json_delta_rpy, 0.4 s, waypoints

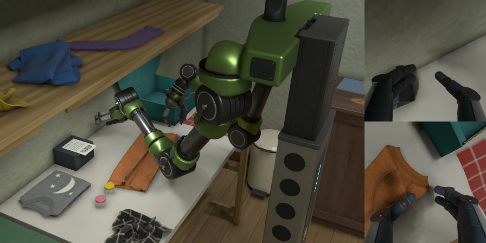R 486 -264 78, 4 -7 -100, -47 -88 4, 37, tips 0 -28 145, 12 26 147, -12 26 147. L 714 -59 111, 79 6 -61, -31 -83 -47, 38, tips 0 28 146, 12 -27 147, -12 -27 147. Base. Camera -301 1229 1040, 39 -78 -49, -89 -46 3

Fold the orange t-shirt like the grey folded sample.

{"right": {"position": {"x": -1.1, "y": 2.1, "z": -8.6}, "rotation": {"roll": 1.4, "pitch": -2.1, "yaw": 6.1}, "thumb": {"thumb_x": 0.0, "thumb_y": -0.3, "thumb_z": 0.0}, "index": {"index_x": 0.0, "index_y": -0.2, "index_z": 0.0}, "middle": {"middle_x": 0.0, "middle_y": 0.5, "middle_z": 0.0}}, "left": {"position": {"x": -21.2, "y": -52.6, "z": -37.6}, "rotation": {"roll": -10.2, "pitch": 20.3, "yaw": 15.3}, "thumb": {"thumb_x": 0.0, "thumb_y": -1.0, "thumb_z": 0.0}, "index": {"index_x": 0.0, "index_y": 0.2, "index_z": 0.0}, "middle": {"middle_x": 0.0, "middle_y": -0.6, "middle_z": 0.0}}, "base": {"forward": 0.2, "left": 0.0, "turn_left": 0.0}}
